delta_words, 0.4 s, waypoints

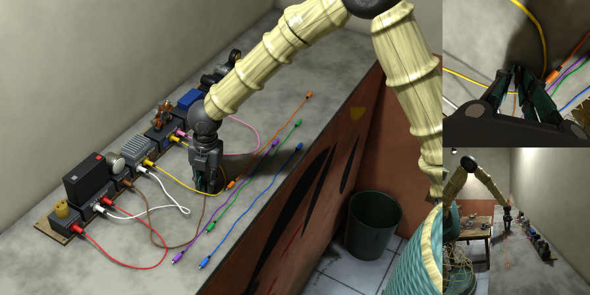R -38 1013 969, 0 100 0, 96 1 -29, 21. Base. Camera 2053, 0 67 74, 100 0 0

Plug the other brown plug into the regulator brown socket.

R left 7 near 19 B500500500
